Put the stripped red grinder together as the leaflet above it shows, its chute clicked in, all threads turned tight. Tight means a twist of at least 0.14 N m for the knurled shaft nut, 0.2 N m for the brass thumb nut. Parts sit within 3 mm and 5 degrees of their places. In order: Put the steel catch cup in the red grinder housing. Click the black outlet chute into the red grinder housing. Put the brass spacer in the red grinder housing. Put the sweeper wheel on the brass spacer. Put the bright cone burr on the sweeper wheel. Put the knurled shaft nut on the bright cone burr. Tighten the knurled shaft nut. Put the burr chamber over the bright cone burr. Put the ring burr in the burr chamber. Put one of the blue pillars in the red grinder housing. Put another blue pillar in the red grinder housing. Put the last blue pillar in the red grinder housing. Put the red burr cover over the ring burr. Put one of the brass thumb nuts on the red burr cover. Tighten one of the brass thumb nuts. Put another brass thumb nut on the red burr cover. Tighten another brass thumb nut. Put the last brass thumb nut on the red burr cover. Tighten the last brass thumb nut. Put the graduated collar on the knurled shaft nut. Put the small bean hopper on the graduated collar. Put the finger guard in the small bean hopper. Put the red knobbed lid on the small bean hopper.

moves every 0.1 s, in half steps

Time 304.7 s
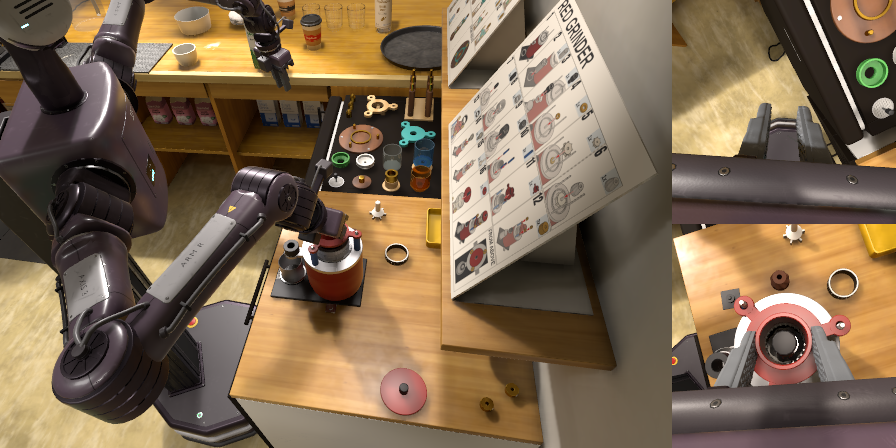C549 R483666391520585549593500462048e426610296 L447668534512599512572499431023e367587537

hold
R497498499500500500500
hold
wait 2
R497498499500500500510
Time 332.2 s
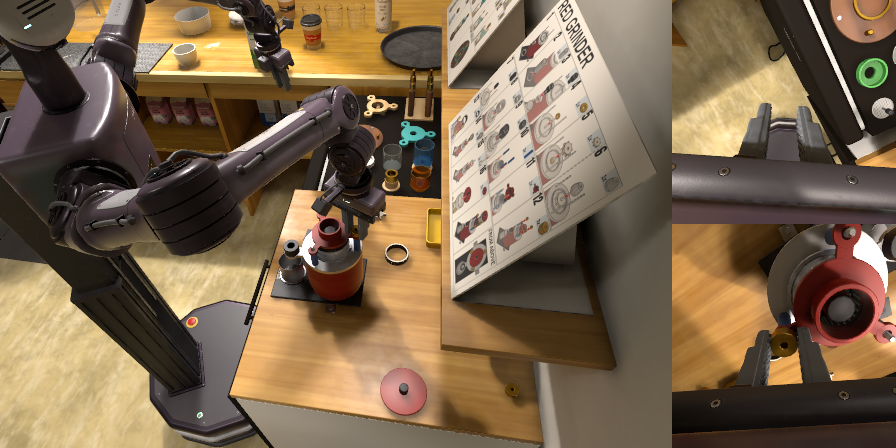C549 R496667387500600500426500567024e449583331 L448668534512599512572499431023e366587537

R497498497499608498510e502500506
R497498497500608500508e501496508
R497498497500602500500
R497498497500564500500
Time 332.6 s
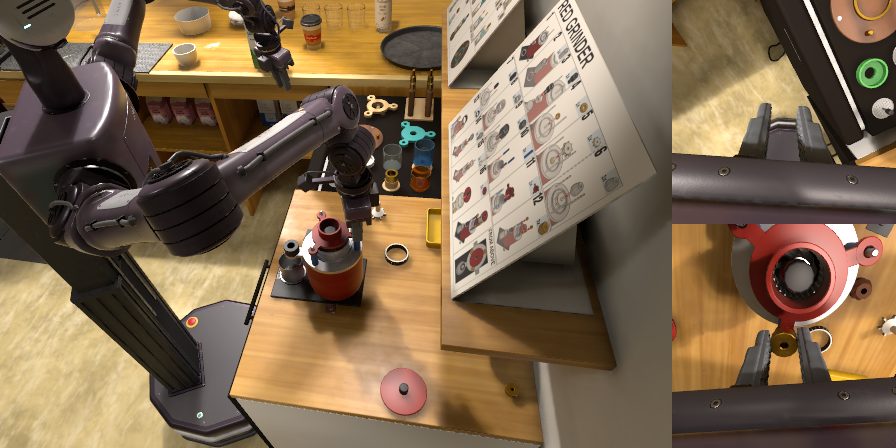C549 R496667388500600500497500600024e449584331 L448668534512599512572499431023e366587537

R497498497500522500500
hold
hold
hold
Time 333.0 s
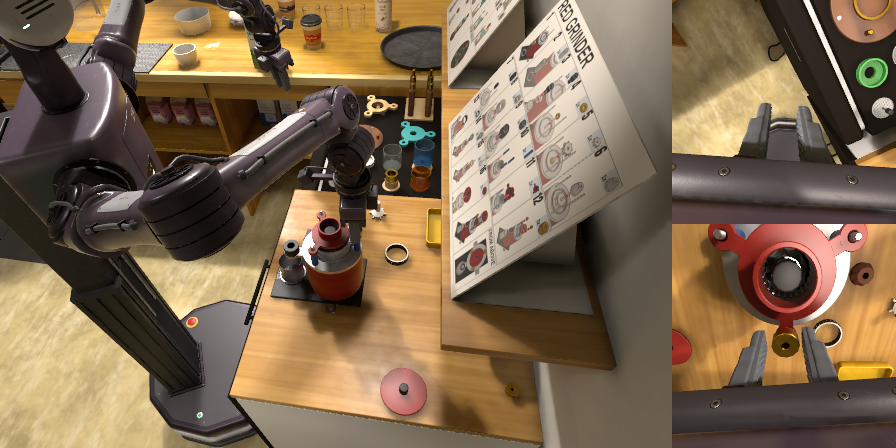C549 R496667387500600500507500600032e449584331 L447668534512599512572499431023e367587537

hold
hold
R497500499500454500500e499490509
R497500499500408500500
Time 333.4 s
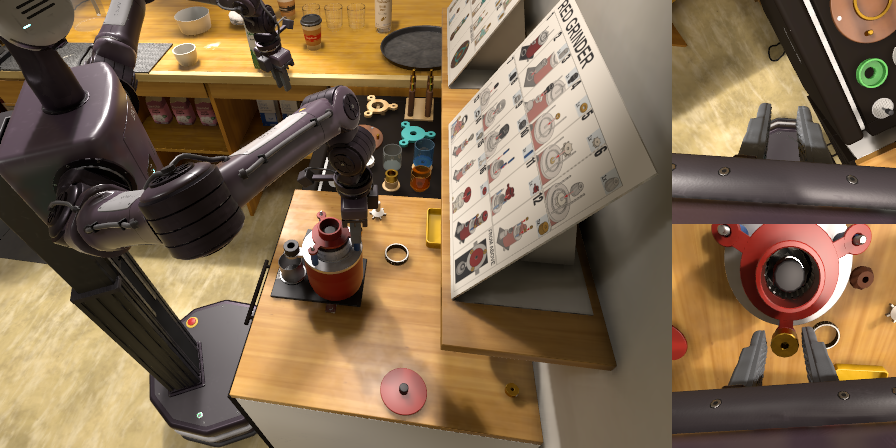C549 R496667387500600500493500600032e449583331 L448668534512599512572499431023e367587537

R497498499500392500500
R499498498500392500500e494482513
R499498498500390500500
R497498497500390500500
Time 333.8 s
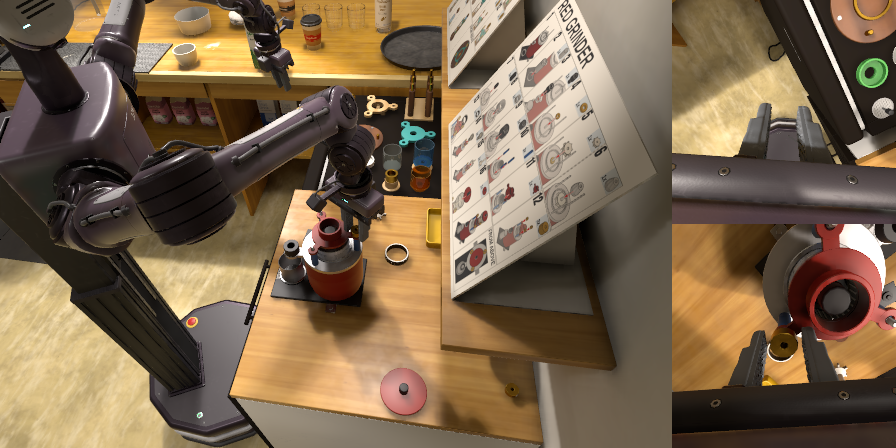C549 R496667388500600500422500562032e448580333 L448668534512599512572499431023e367587537

R497500497500392500500e493482514
R499498498500392500500e497490510
R499498498500392500500
R497500499500392500500e504502505
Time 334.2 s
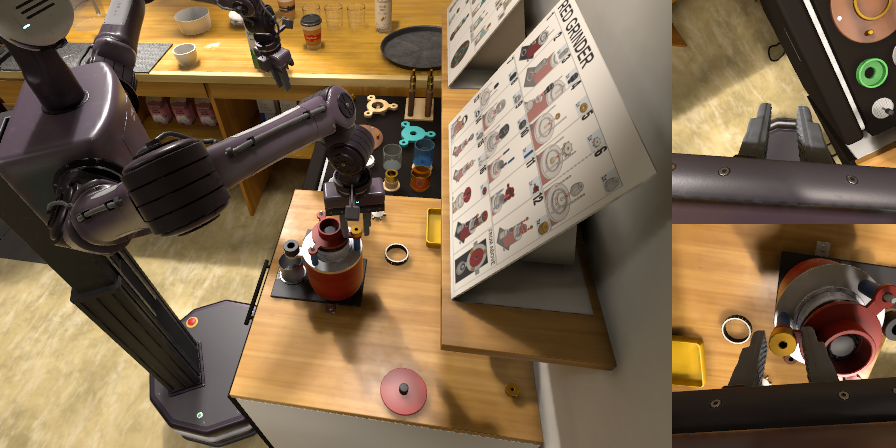C549 R496667387500600499401500485032e447577334 L447668534512599512572499431023e367587537

R497500499500390500500
R499498496500390500500e502498506
R499498496500392500500e505504502
R497500499500392500500
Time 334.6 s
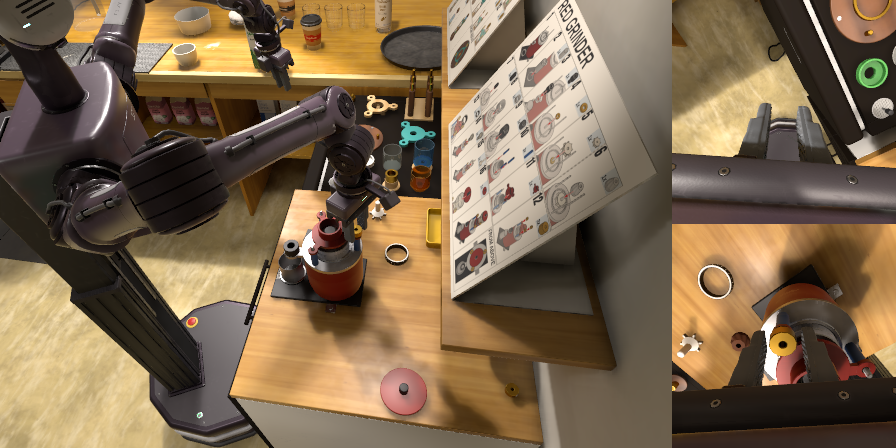C549 R496667387500600499444500417032e447577334 L448668534512599512572499431023e367587537

R497500499500390500500e504506505
R497498499500390500500
R499498496501392502500e506504504
R499498498500392500500
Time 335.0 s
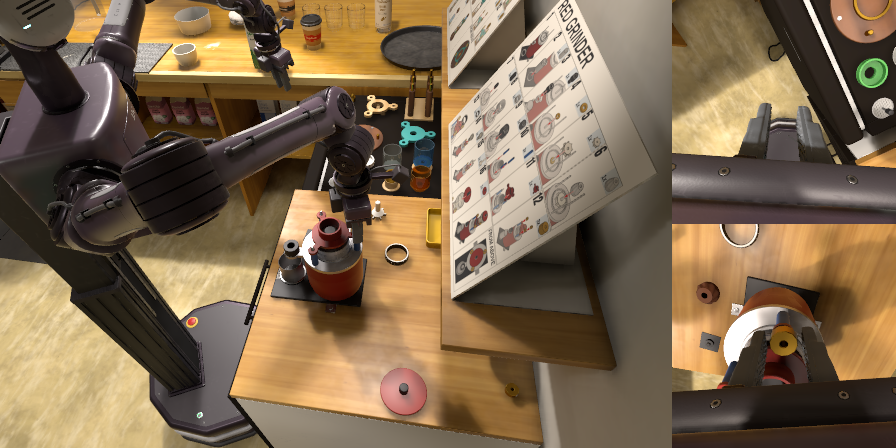C549 R496667387500600500524500403032e447577334 L448668534512599512572499431023e367587537

R497500499500392500500e504502505
R497498499500390500500
R497498497500390500500e504504505
R497498497500390500500
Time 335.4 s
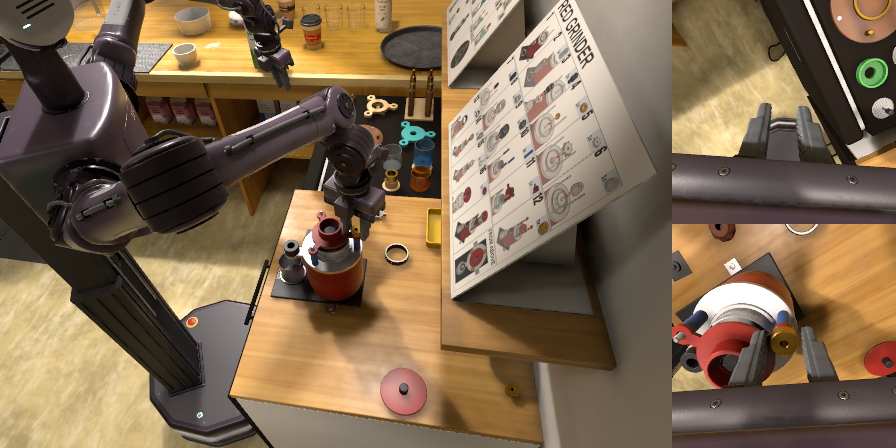C549 R496667388500600499588499452032e446577334 L448668534512599512572499431023e367587537

R497500499501392502500e505502507
R499500498500392500500e507506506
R499500498500392500500
R497498499500390500468
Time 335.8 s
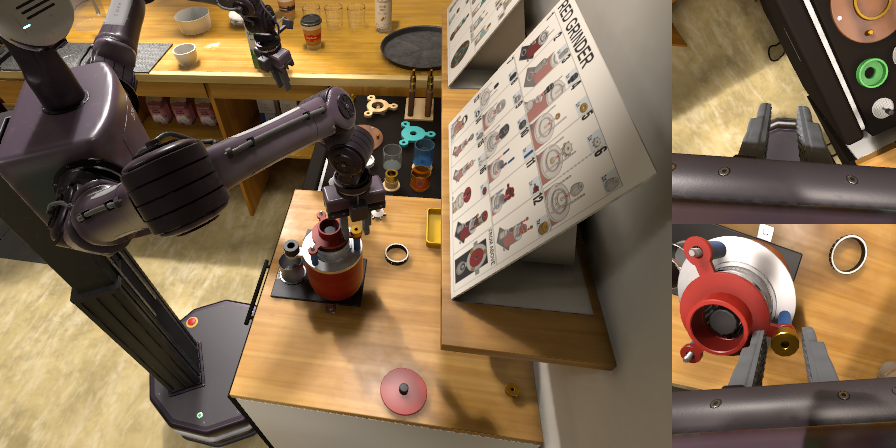C549 R496667387500600500595500532032e446577334 L448668534512599512572499431023e367587537

R497498499500390500500e500492511
R497498497500406500500
R497498497500484500500
R497500499500564500500
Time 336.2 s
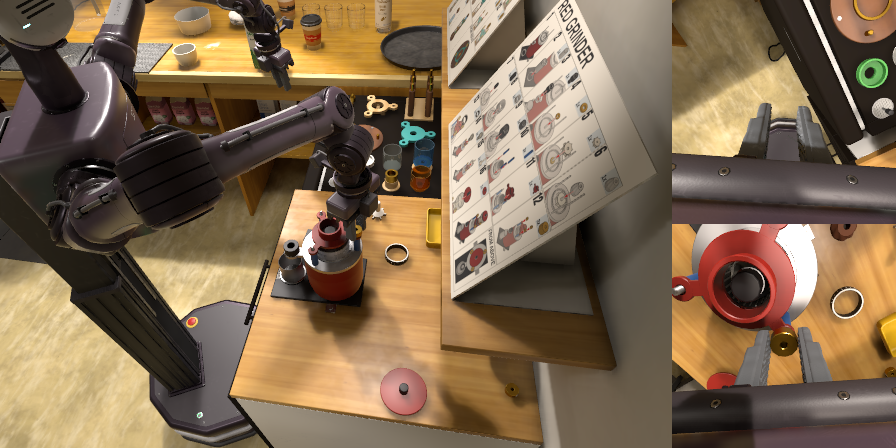C549 R496667388501600500565500576024e446576334 L448668534512599512572499431023e367587537

R497500497500602500500
R497500497500610500500
R497500497500612500500e511516500
R497500497500610500500
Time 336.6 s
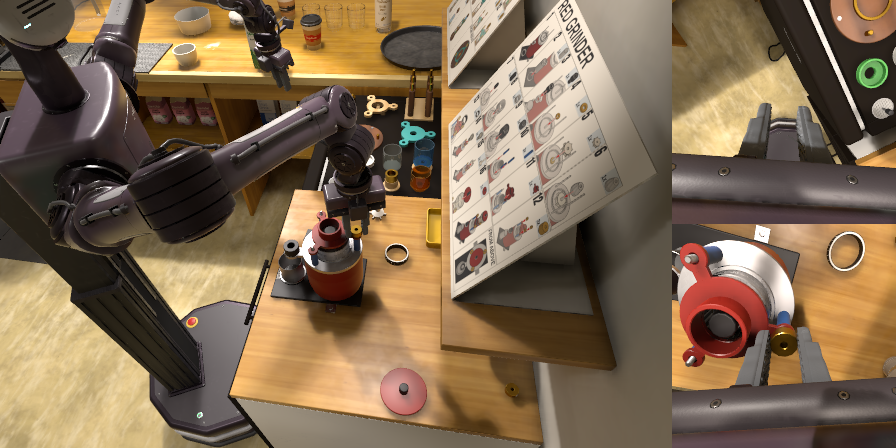C549 R496667388500600499600500506024e448579333 L448668534512599512572499431023e366587537

R497500497500608500500
R496500495500610500500
R496500495502610499500e506512500
R496500495502610499500e501498504
